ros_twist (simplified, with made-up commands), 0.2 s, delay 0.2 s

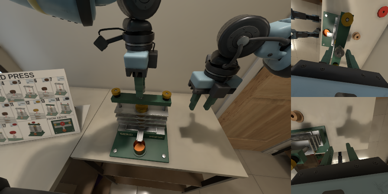R 445 -160 200, 0 0 -100, 9 -100 0, 41. L 446 44 262, -1 0 -100, 100 -2 -1, 41. Base. Head 5 42. Camera 200 7 450, 74 7 -67, 9 -100 0

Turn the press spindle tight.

right_twist: {linear: {x: 0.000, y: 0.000, z: 0.000}, angular: {x: 0.00, y: 0.00, z: 0.00}}
right_gripper: {position: 0.041}
left_twist: {linear: {x: -0.001, y: 0.000, z: 0.002}, angular: {x: -0.01, y: 0.00, z: 0.02}}
left_gripper: {position: 0.023}
cmd_vel: {linear: {x: 0.000, y: 0.000}, angular: {z: 0.00}}
head: {pan: 0.00, tilt: 0.00}
